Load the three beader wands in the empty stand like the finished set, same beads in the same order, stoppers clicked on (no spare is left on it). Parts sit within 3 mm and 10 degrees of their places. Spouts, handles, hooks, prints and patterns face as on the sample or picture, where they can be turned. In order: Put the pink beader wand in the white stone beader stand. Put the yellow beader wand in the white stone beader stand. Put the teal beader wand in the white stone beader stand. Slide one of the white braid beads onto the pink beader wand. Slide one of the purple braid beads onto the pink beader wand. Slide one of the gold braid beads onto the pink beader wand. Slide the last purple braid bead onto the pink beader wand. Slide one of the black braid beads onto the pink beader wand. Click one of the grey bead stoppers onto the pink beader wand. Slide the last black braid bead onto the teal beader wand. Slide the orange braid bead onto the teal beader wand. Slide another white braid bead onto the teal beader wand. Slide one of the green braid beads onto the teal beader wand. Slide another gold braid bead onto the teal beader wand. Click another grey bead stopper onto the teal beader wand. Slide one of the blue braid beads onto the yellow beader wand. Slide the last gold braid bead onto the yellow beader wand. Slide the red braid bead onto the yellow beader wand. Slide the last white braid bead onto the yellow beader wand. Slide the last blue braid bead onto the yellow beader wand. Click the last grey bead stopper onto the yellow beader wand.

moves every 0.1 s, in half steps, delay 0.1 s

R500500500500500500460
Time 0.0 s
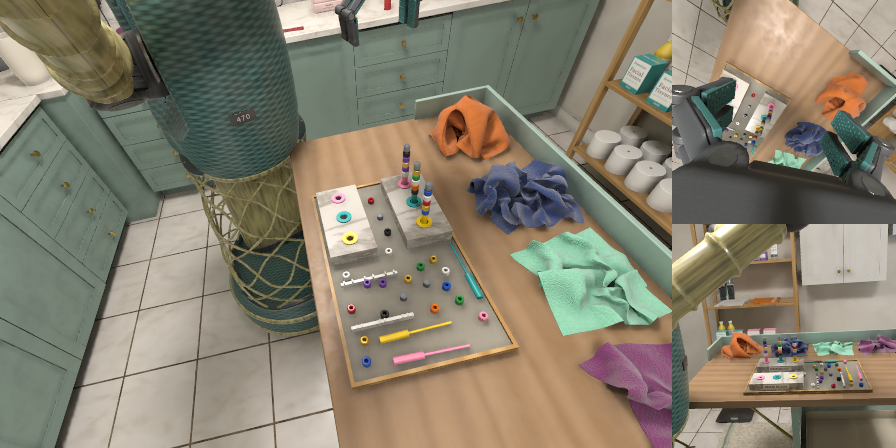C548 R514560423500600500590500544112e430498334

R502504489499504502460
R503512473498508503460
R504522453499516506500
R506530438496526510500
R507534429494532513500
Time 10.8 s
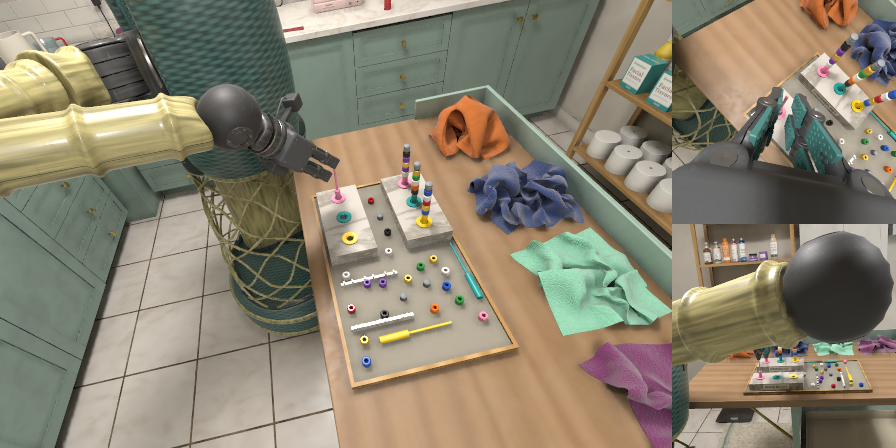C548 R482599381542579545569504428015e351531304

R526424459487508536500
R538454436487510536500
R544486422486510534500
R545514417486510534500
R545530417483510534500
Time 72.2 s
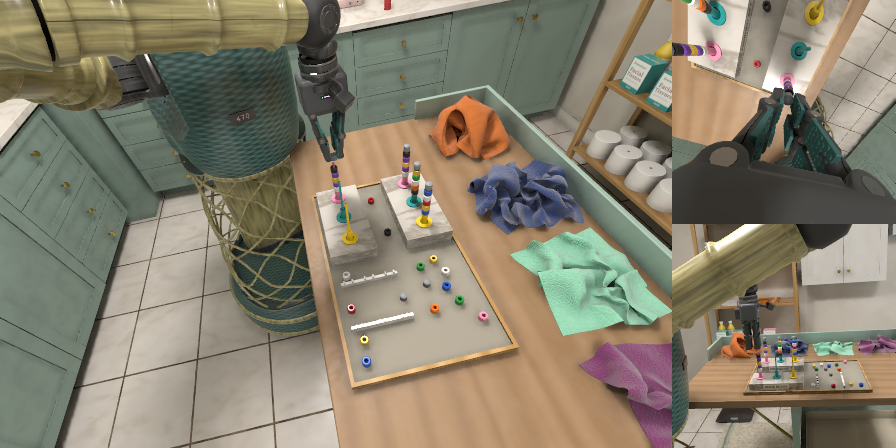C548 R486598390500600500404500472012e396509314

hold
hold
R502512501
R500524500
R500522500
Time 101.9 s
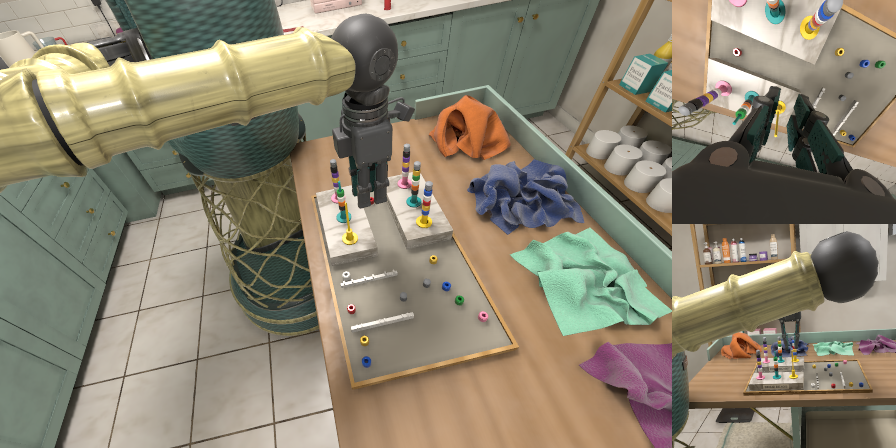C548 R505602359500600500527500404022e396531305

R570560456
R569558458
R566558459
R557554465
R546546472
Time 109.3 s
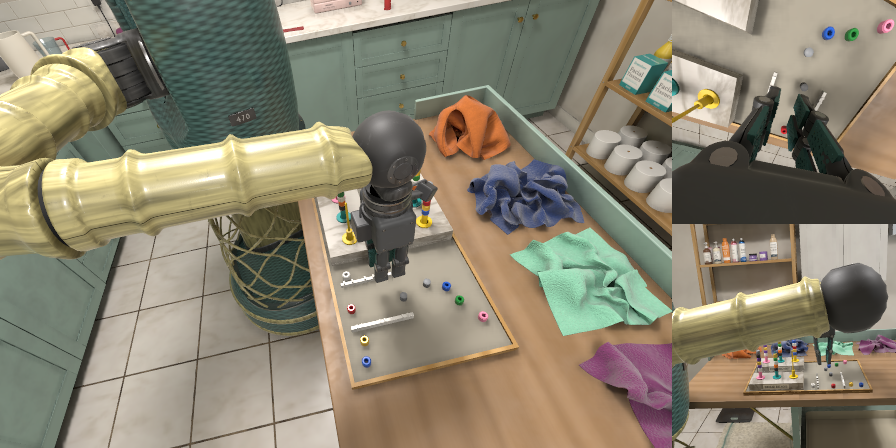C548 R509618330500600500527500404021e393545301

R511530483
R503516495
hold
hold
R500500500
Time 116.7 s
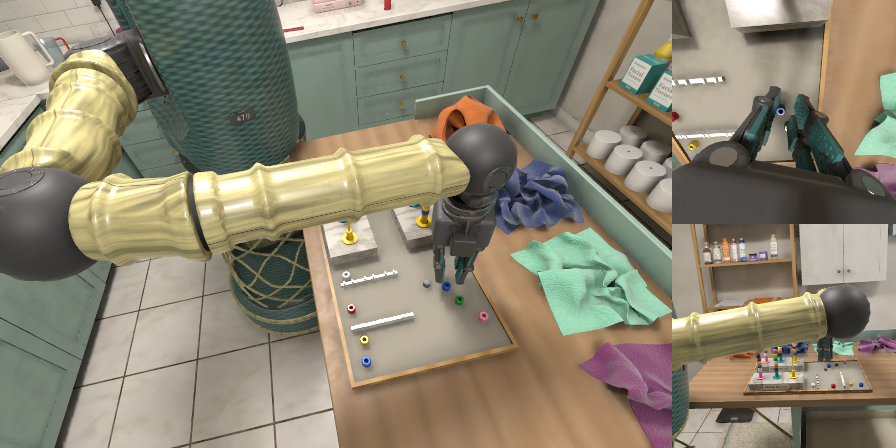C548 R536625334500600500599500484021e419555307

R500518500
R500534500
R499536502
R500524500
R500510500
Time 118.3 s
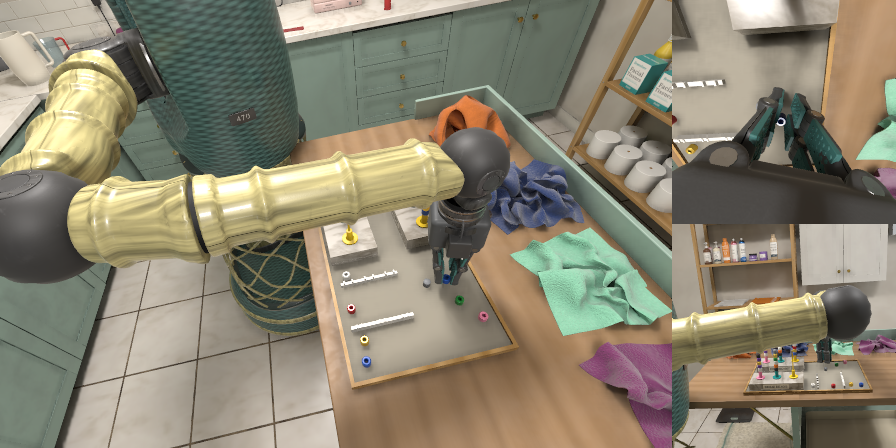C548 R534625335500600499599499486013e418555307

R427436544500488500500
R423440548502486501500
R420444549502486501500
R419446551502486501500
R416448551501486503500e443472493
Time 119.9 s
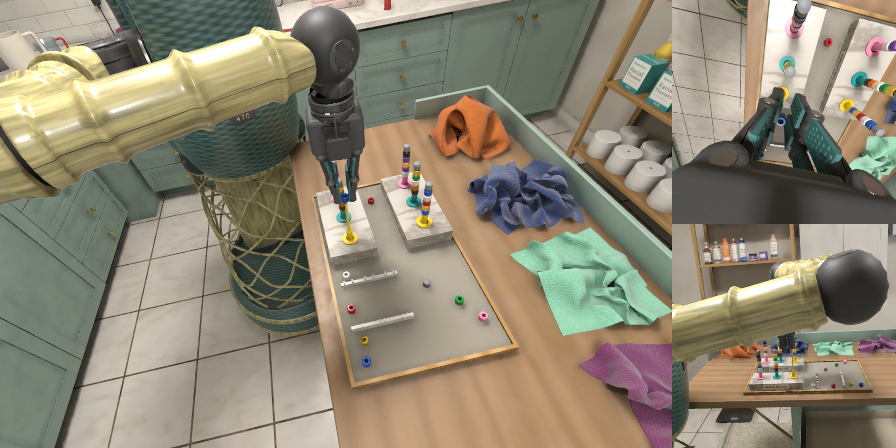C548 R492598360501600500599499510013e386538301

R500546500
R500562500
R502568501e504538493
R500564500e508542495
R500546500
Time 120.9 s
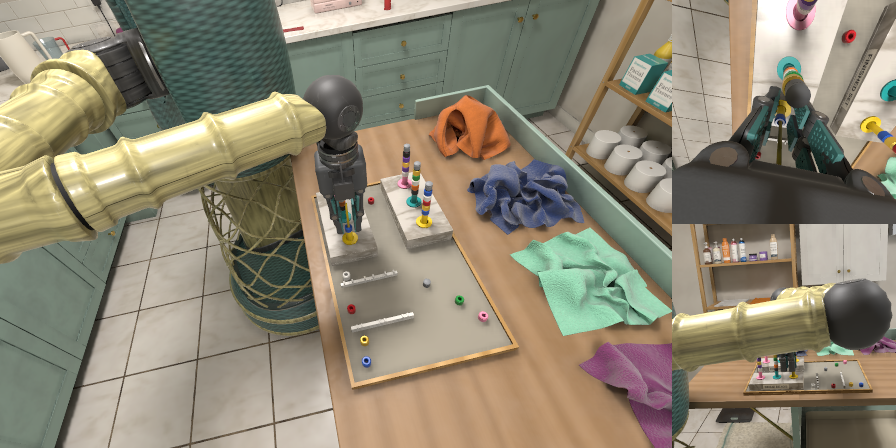C548 R492618360501600500599499510021e388549300

hold
R500476500
R499452497497500501500
R501428491493502500500
R503418481490502501500e496448510
R504424455488502500500
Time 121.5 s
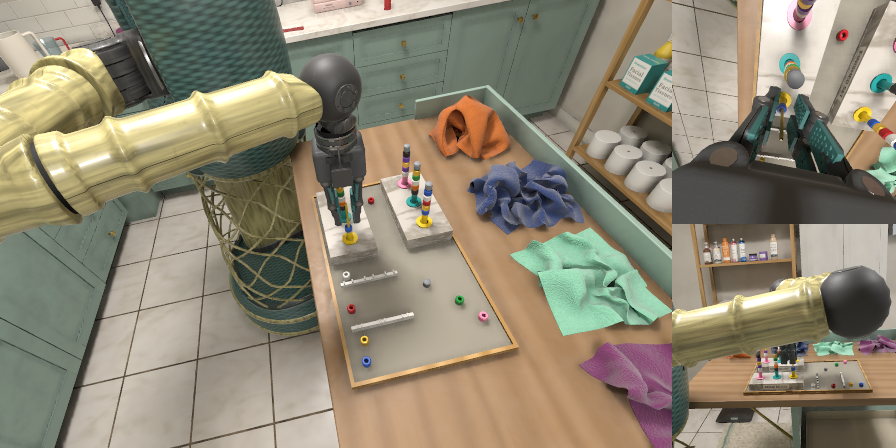C548 R492609359501600497600499509021e387543301

R506444430488504500500
R506476412486504500500
R507508405486504500500
R510530405486504500500e483516494
R509542407487502499500e484526492
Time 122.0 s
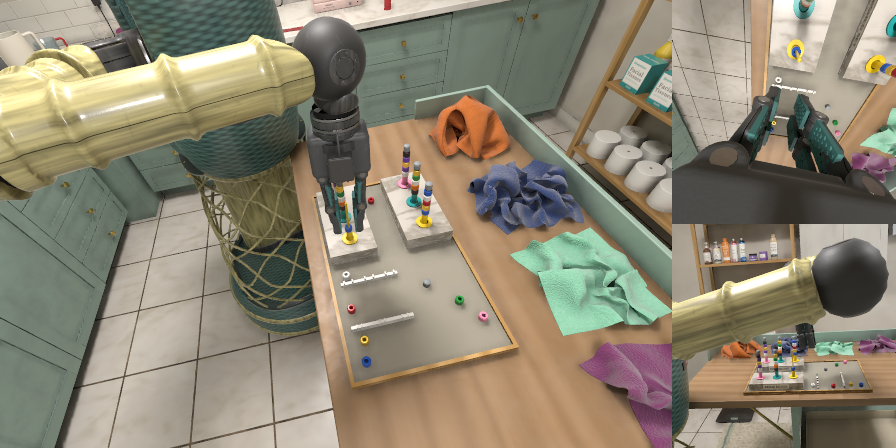C548 R494598340501599485600500506021e382535302

R508550408487502499500e488528493
R506552412485504498500
R508556415484504499500
R508558420487502499500
R505558435487502499500
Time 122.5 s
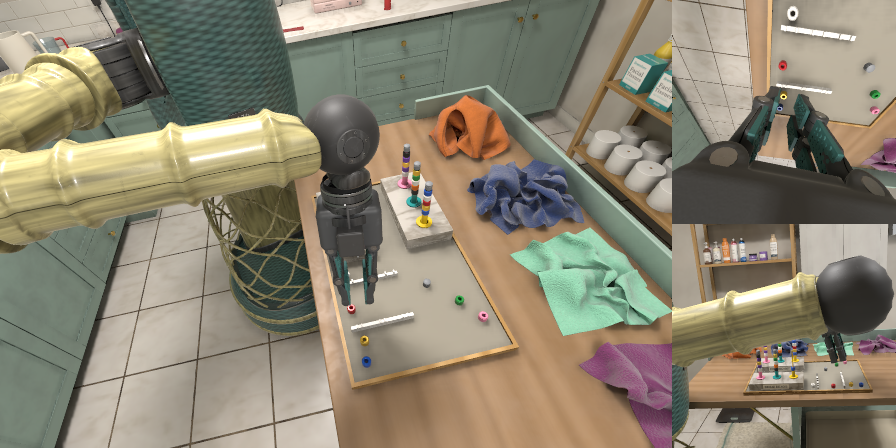C548 R496611315501596473600500503021e379541300

R505556451489502498500e503530495
R504544472491502499500e505526496
R502530489
R501514498
hold
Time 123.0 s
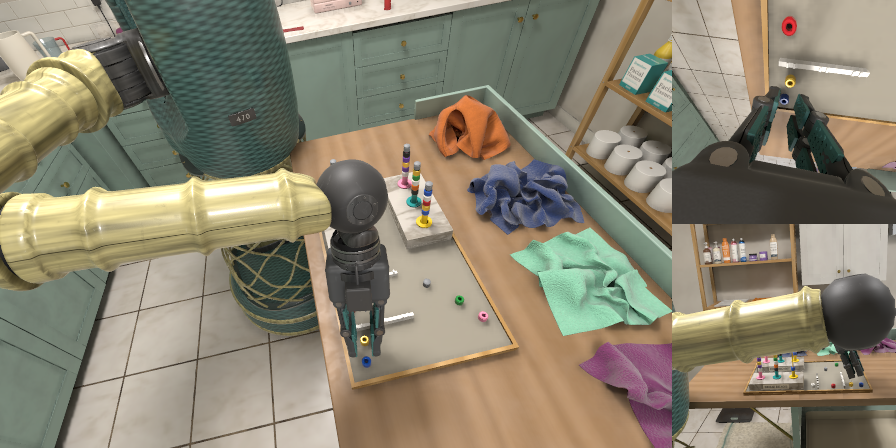C548 R497623303501594466600500501021e380547299

hold
R501518503
R502534501
R500534500
R500524500
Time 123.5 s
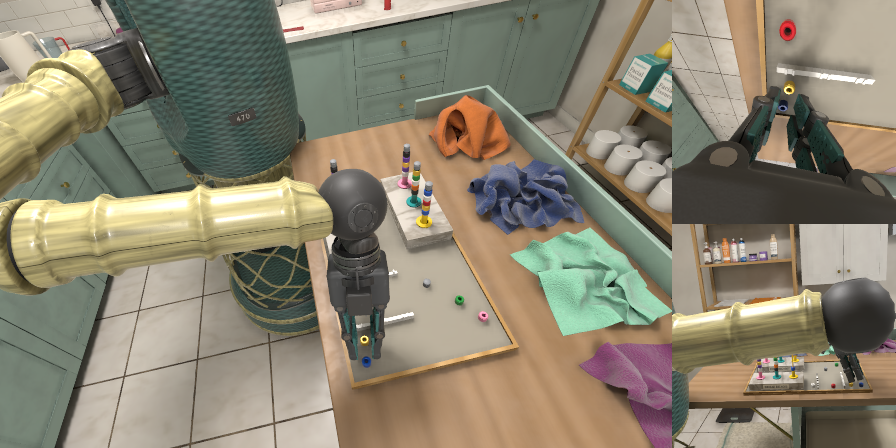C548 R497627303501594466600500501021e381549299

R501514503
hold
R500500500
R500498500500500500479
hold
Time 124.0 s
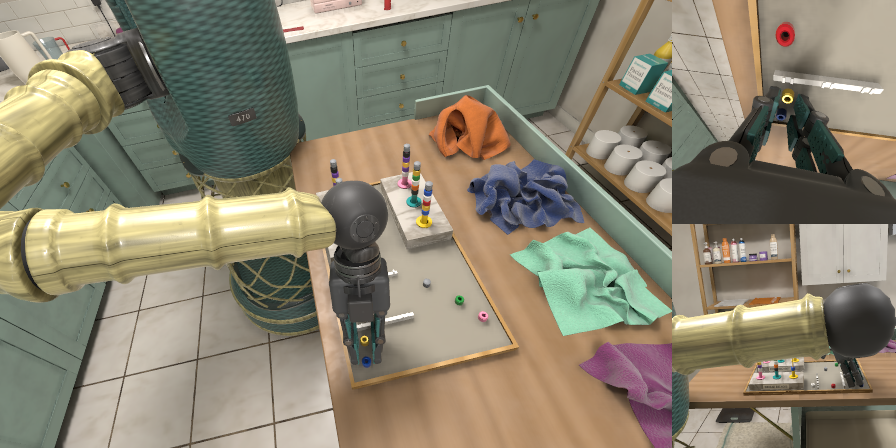C548 R498631303501594466600500501021e381551299

hold
R500500500
hold
hold
R500478507
R498454518e496480502
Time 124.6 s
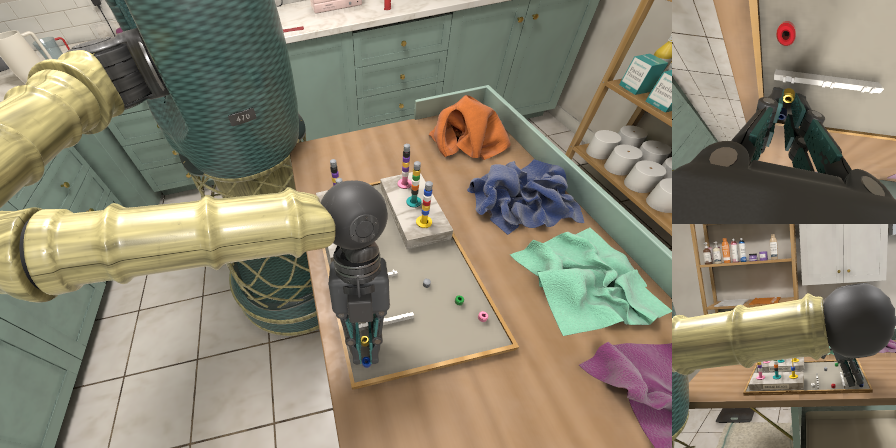C548 R497631303501594466600500501014e381551299

R496440545500498500500e493472503
R495436568500496500500e501466506
R496436582500494500500e509460508
R495440591e514460509
R494444593500496500500e520462510
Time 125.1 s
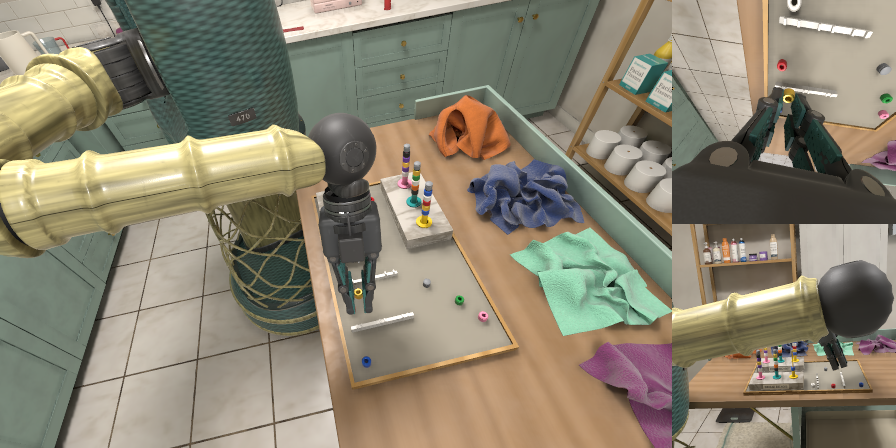C548 R496614319503594465600499505014e381542300

R492446592501494503500e520462510
R492444592e528462513
R494446593502496501500
R495454584
R495464572500496500500
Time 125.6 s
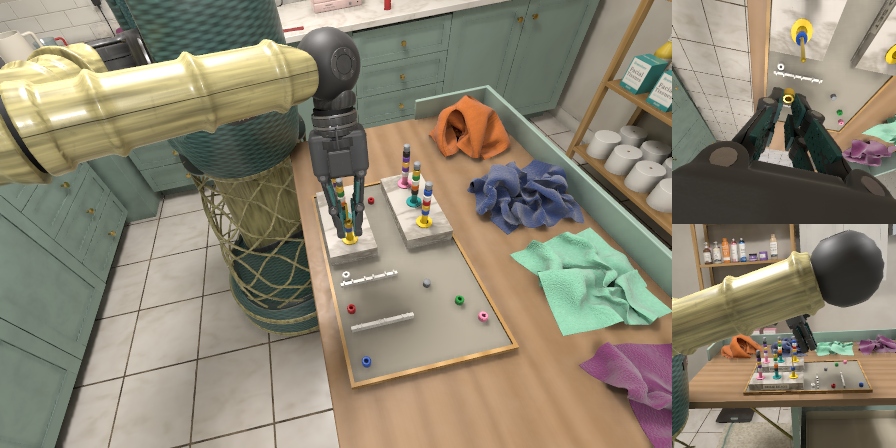C548 R494599344504594465600499509014e387531303

R498484548
R500500526
R499504509502500501500
hold
hold
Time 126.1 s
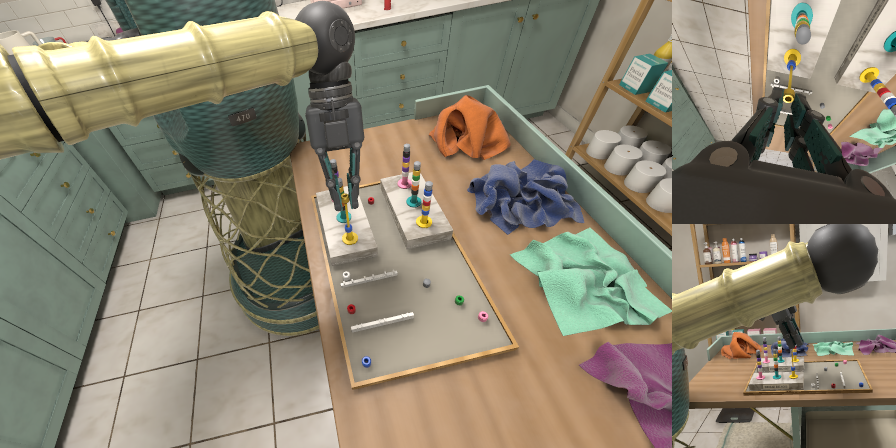C548 R493596353504594466599500510014e391527305

R502500501
hold
hold
R500510500e502514497
R500524500
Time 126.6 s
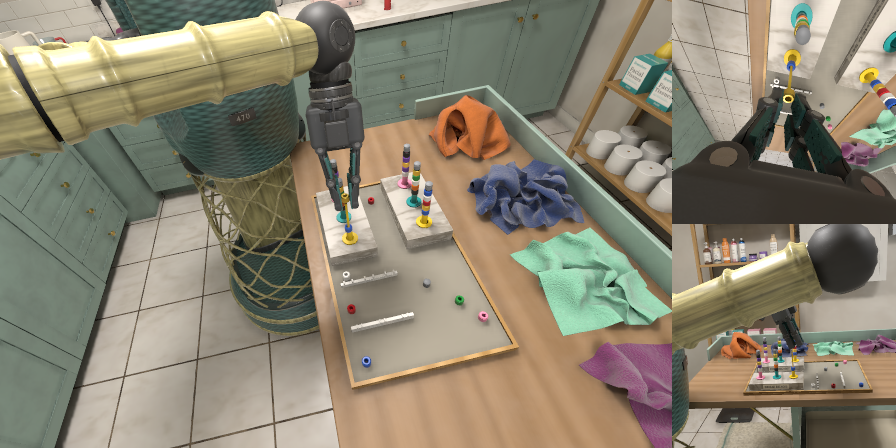C548 R493597353504594466599499510014e392527305

R500540500
R500550500
R499554502
R500552500e507532493
R500540500e506526494
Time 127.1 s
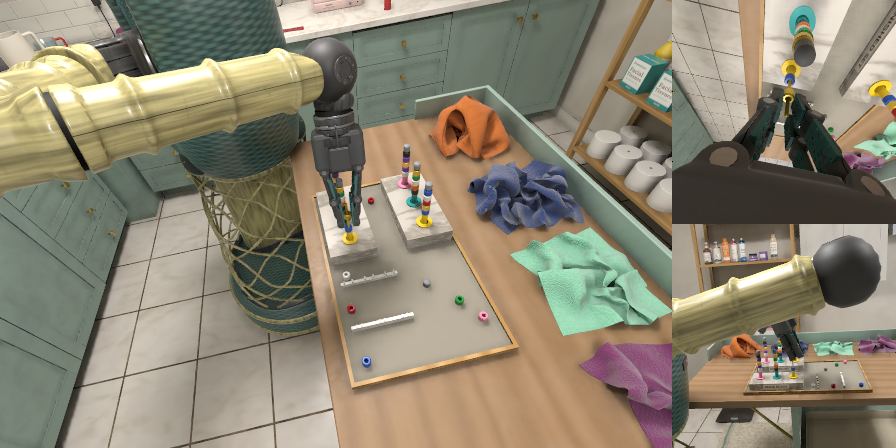C548 R493609353504594466599500510014e393533304

R500524500500500500510e505518496
R501508503500500500507e502510497
R502502501e500500500
hold
hold
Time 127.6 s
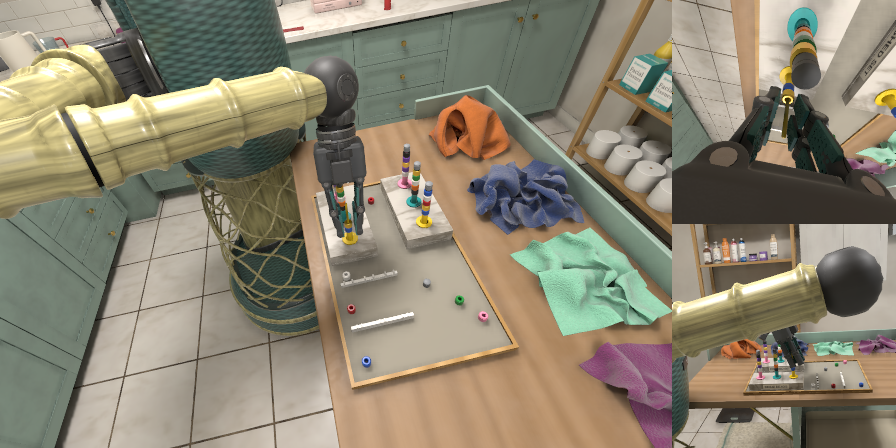C548 R493614353504594466599500510021e395537303

hold
hold
R500480500
R499454502503500499500
R501430506509498501500e483474504
R505418510512496503500e485472505
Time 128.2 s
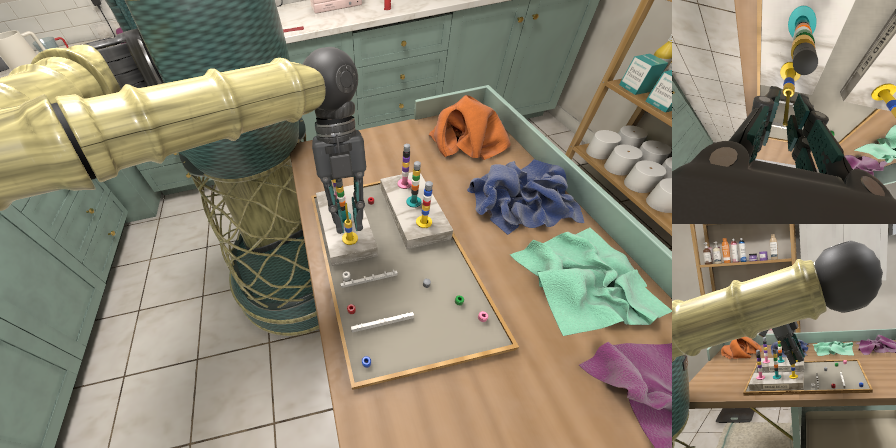C548 R493609353504594466599499510021e393534303

R512422526514496504500e502472508
R520440548515496502500
R528486565515496502500
R529534570515498502500
R528564567515498502500
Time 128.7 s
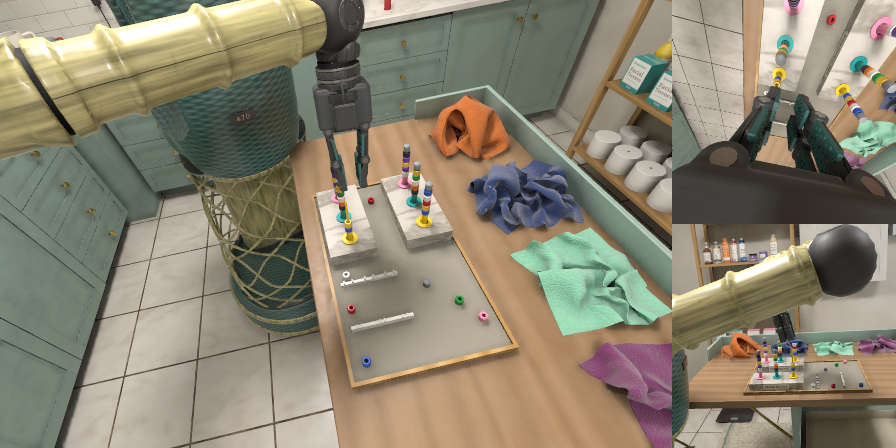C548 R497593363503598479599500514021e396529305

R527574562515496502500e555556499
R522576559515496502500e549566498
R521576553516496501500
R517570544514496500500
R513560532512496500500
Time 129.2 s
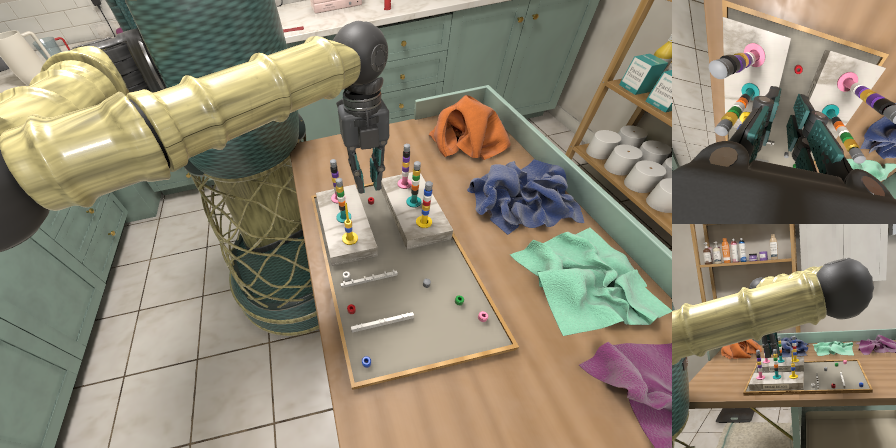C548 R504612380501600493599500517021e411544306

R507542519507498500500
R503528507504500500500
R501512503
hold
R500500500
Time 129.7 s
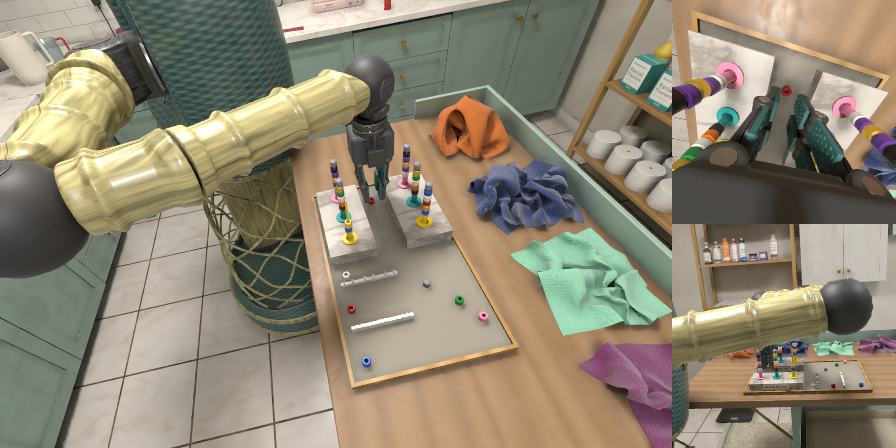C548 R506623385500600500598500519021e415551306

hold
R500502500
R500518500
R501534498e500530496
R501536498e500530496
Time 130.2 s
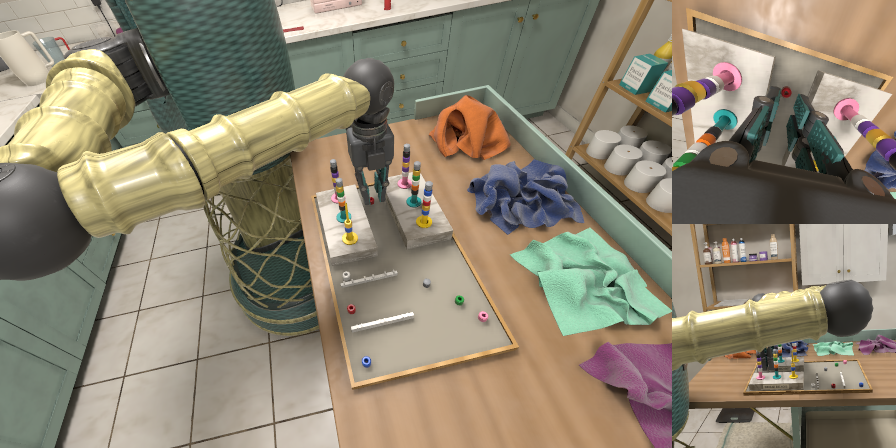C548 R506625385500600500598500519021e415552306

R500528500e501518498
R501522503e501510498
R502518501
R500512500
hold
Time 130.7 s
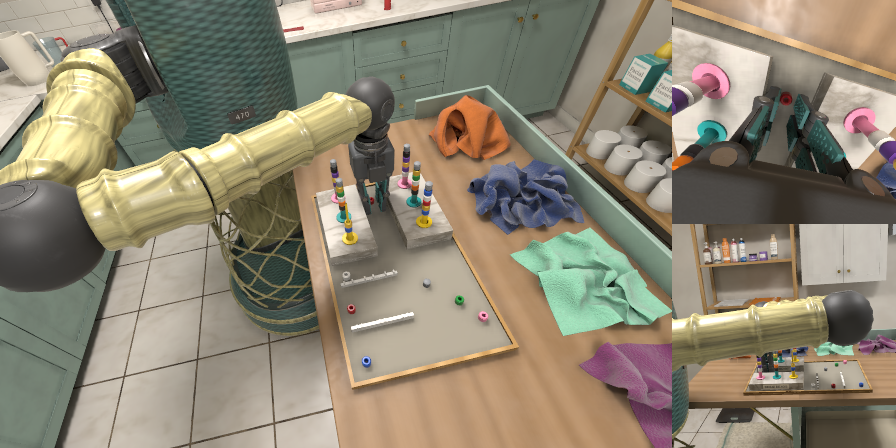C548 R506632385500600500598500519021e416558305

hold
R500500500500500500480
hold
hold
hold
hold
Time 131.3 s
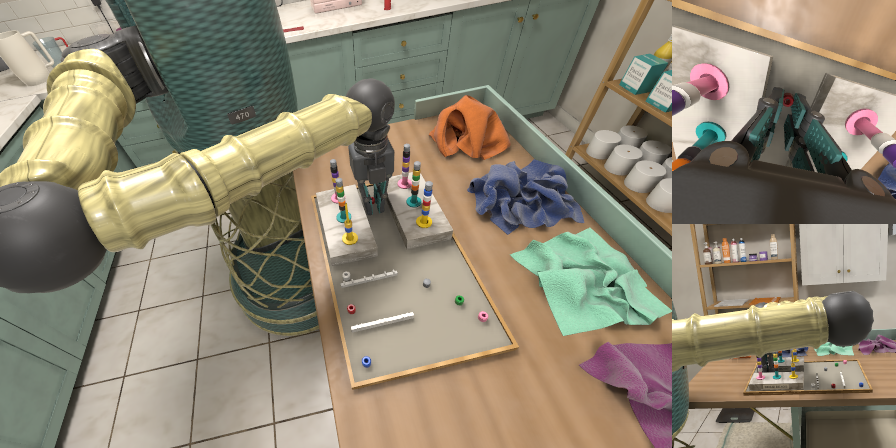C548 R506633385500600500598500519013e416558305

hold
R500478500
R498452499500498500500
R498428496
R496412491500496500500e481456497
R493406481e473452497
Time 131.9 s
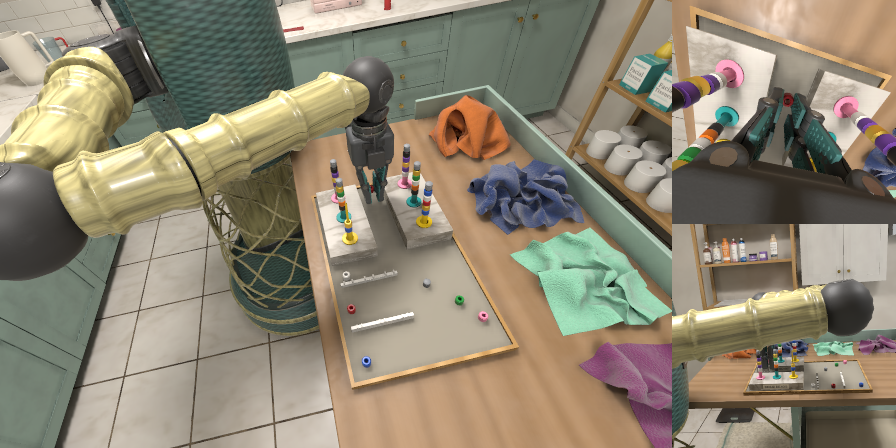C548 R506621384501600500598499520013e414552305

R489410469500496500500e464452497
R482418453500494500500e449460491
R474432436e436472488
R469454422499496502500e428490483
R466474415499494502500e425500484
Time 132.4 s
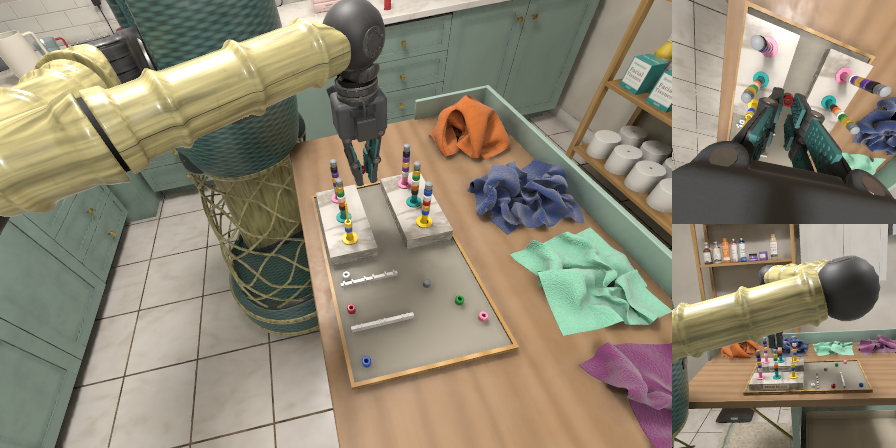C548 R501599371501600500597499524013e402541303

R470488420
R475496435500498500500
R484504457
R492510476499498502500
R496508491
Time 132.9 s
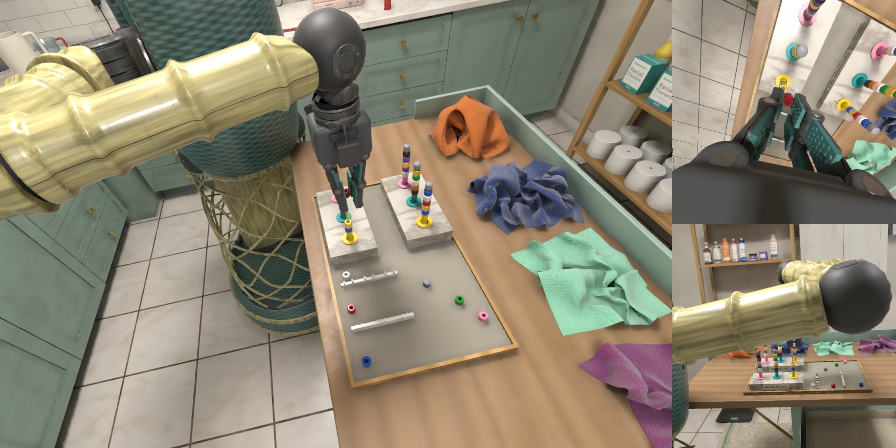C548 R494597354501600500596499527013e385542300

hold
hold
hold
R502512501
R502526501
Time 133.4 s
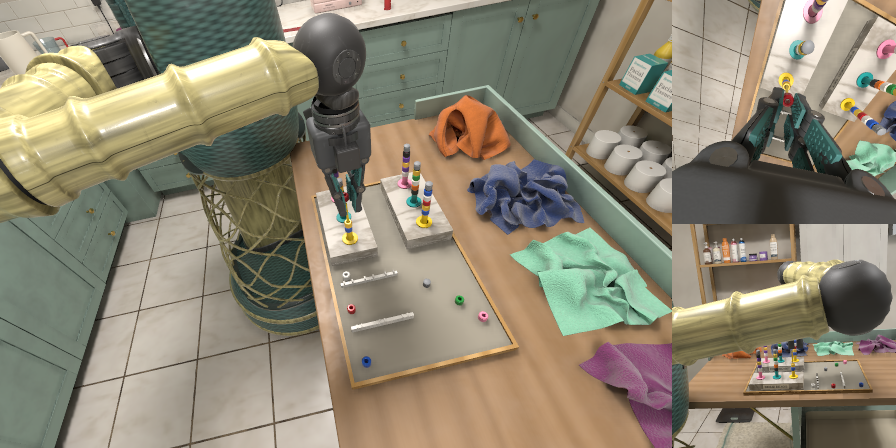C548 R494598353500600500596500527013e385542300

R500550500
R501566498e501540494
R500552500
R500528500500500500510
R500508500498500499508
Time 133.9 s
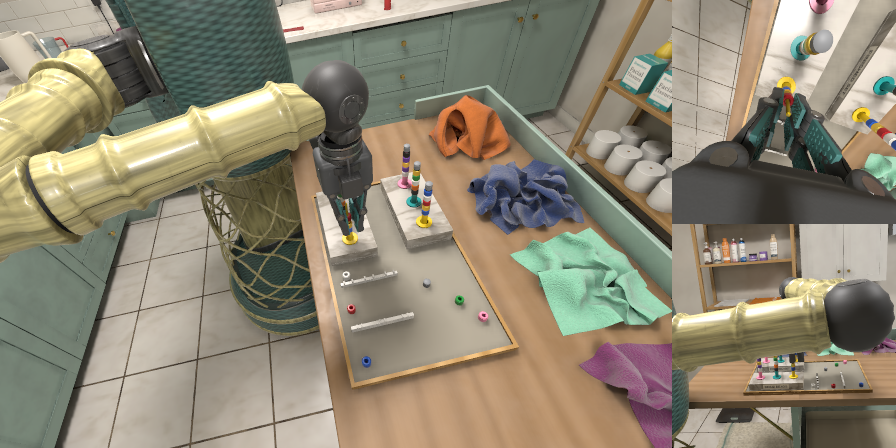C548 R494611353500600500596500527013e385549299

hold
R500500500
hold
hold
R502476501502500501500
R500448500
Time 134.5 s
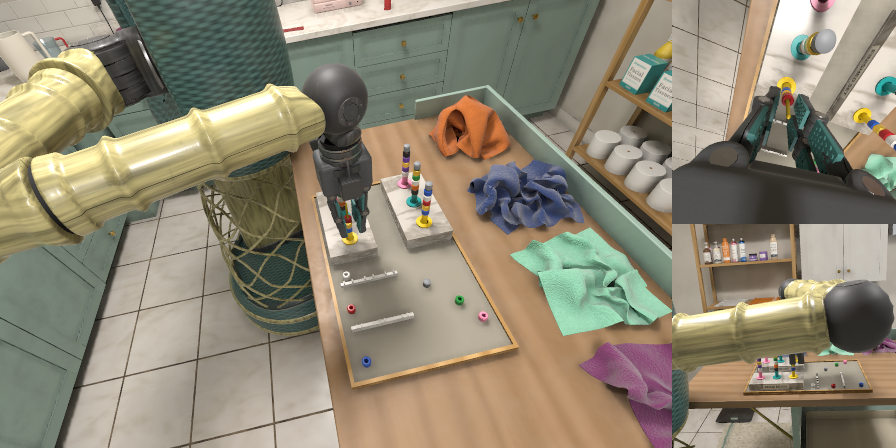C548 R494611353500600500596500527021e385550299

R499422494504504500500e491468504
R498420485507506500500
R495480464508506503500
R493550444508504503500
R491588440508506503500
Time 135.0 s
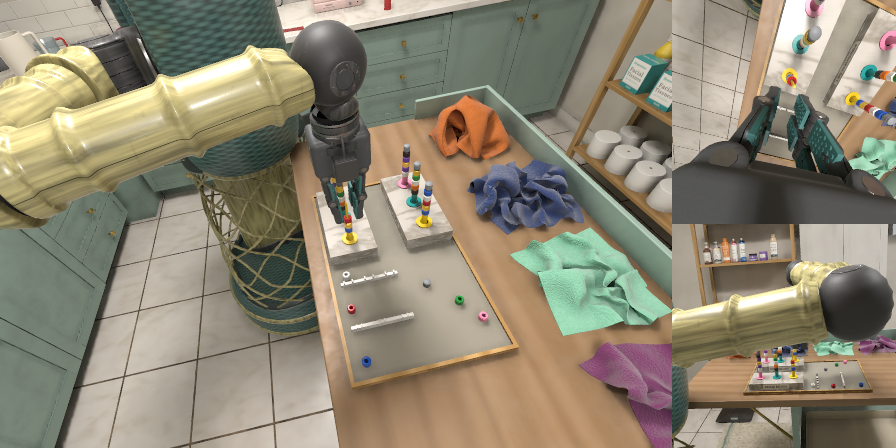C548 R493599347499600505597499524021e382544300

R491594447506506501500e470562491
R493586458504504500500e478560493
R495574466504504500500
R497552479
R498534492502502501500
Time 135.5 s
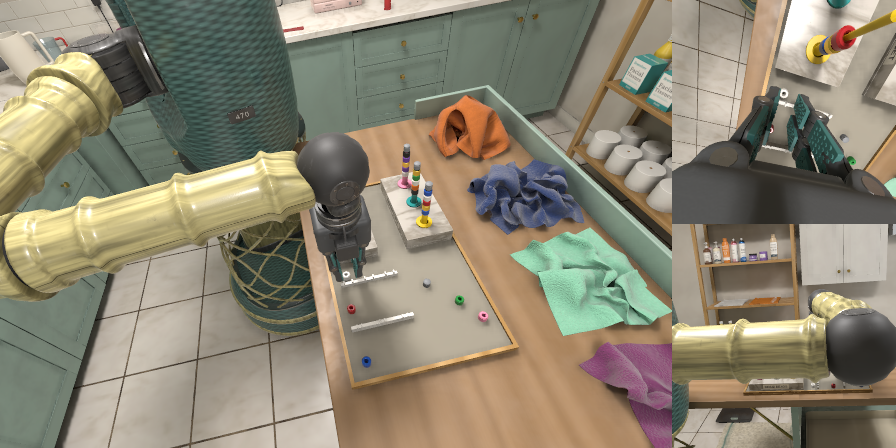C548 R491622335498599511598499519021e375559298

R499514497
hold
R500500500
hold
R502502501
R502518501
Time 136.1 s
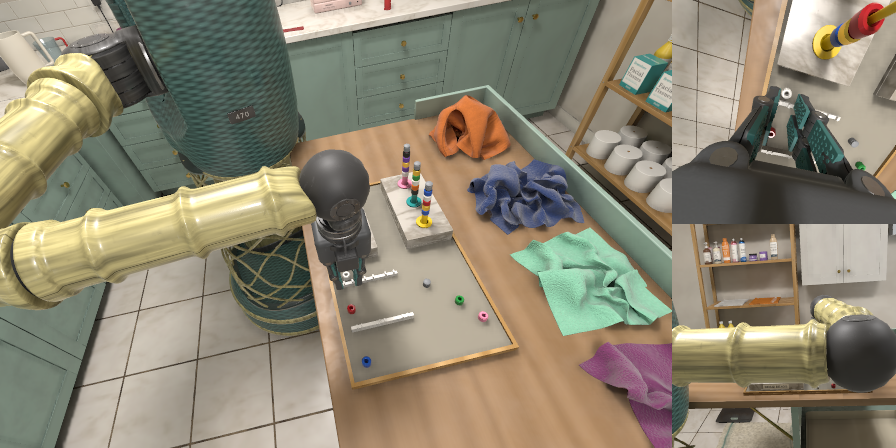C548 R491625334498599511598500519021e375561297

R500532500e500524500
R500532500
R500524500
R502510501
hold
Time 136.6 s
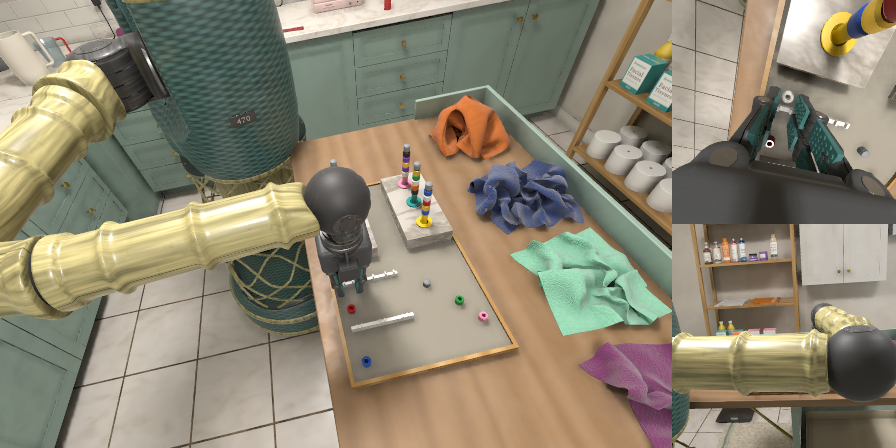C548 R491632334498599512598500519021e375565297

hold
R500500500500500500479
R500498500
hold
hold
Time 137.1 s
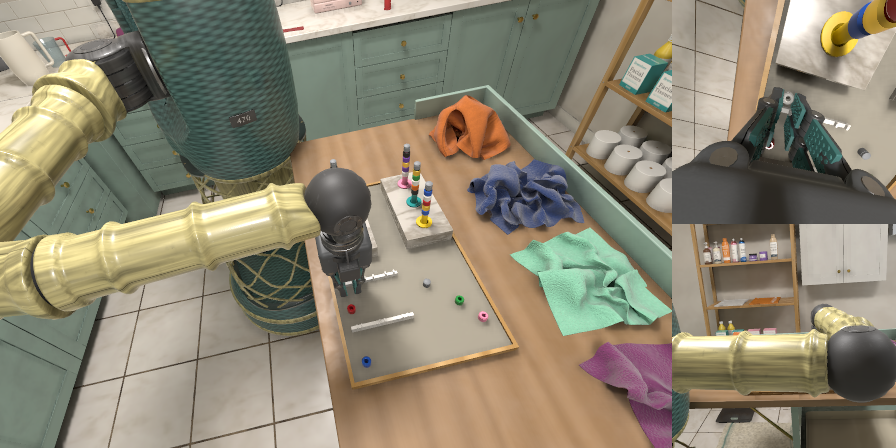C548 R491632334498599511598500519013e375566297

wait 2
R501482503
R500460507500502500500
R502438515500504500500
R503424525500504500500
R505418534500504500500e512460503
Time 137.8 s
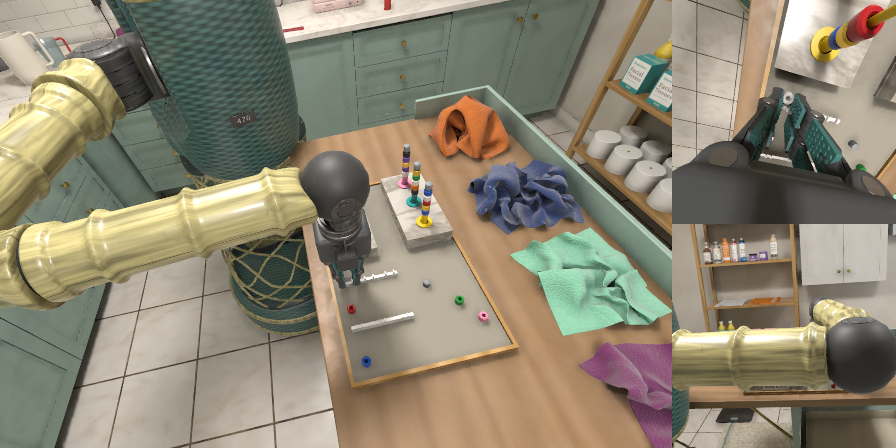C548 R491624336499599511598499517013e375561298

R505418541500506500500e512462503
R506420544502506501500e514458504
R506424544502506501500e517458506
R507436542e517462506
R504454538500504500500e517470506
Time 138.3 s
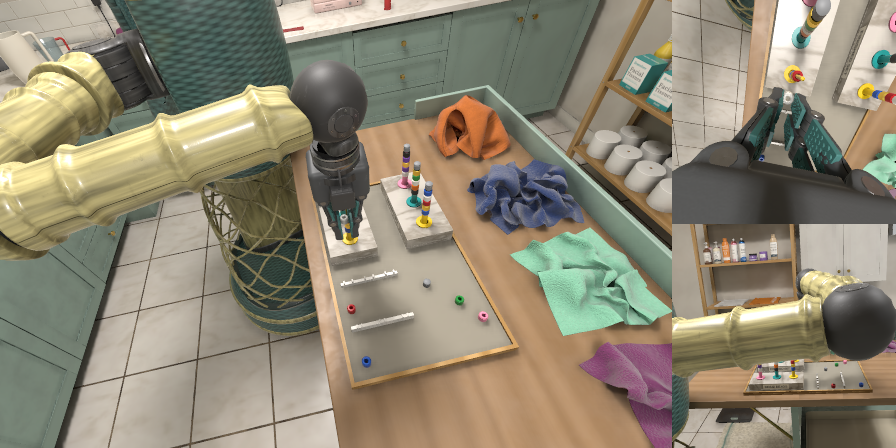C548 R493602346499599512599499512013e379549299

R503482525e512490503
R503506511
hold
R500504500
hold
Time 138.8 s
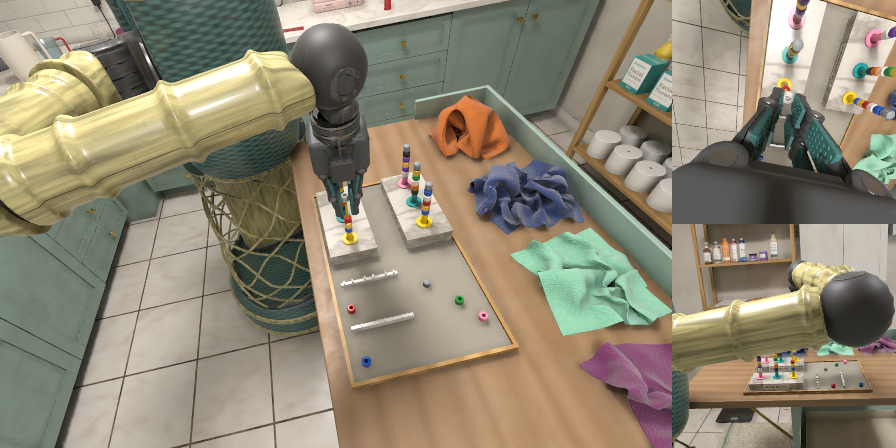C548 R493597352499599512599499511013e382546299

hold
R500512500
R502524501
R502538501
R500544500
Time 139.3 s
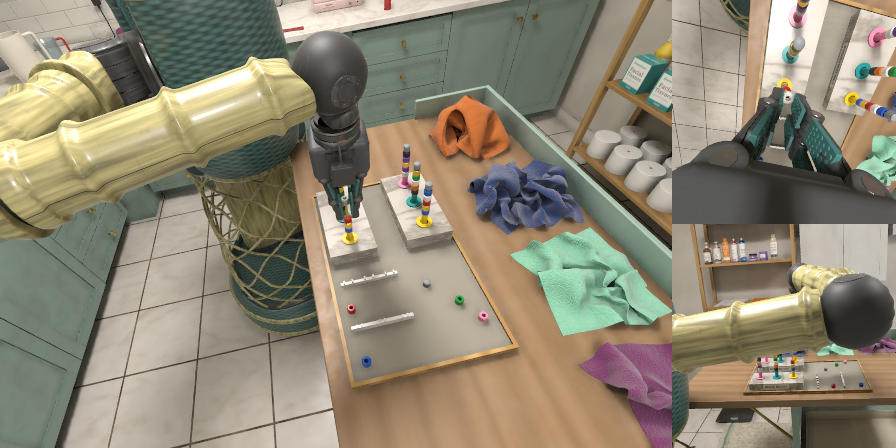C548 R493600352500599512599499510013e382547299

R500536500
R500522500500500500510
R499510502500500500508
hold
hold
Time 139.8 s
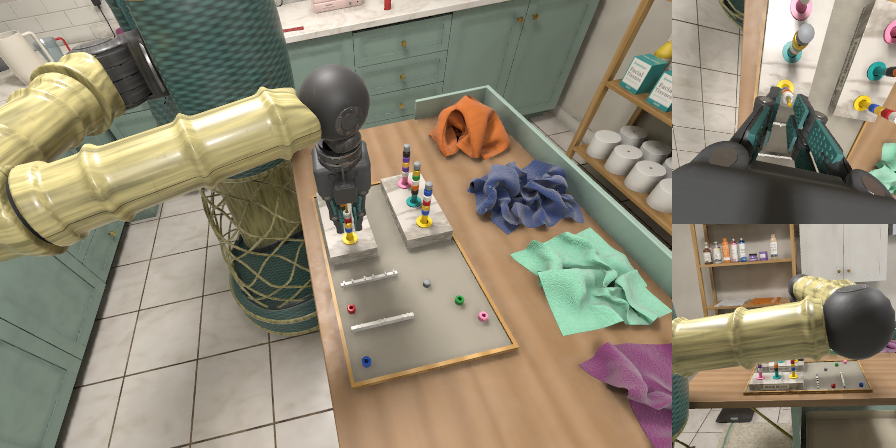C548 R493608352499599512599499511022e382551299

hold
R502500501
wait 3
R502490482
R504482460497500501500
R504492434496500500500e482502498
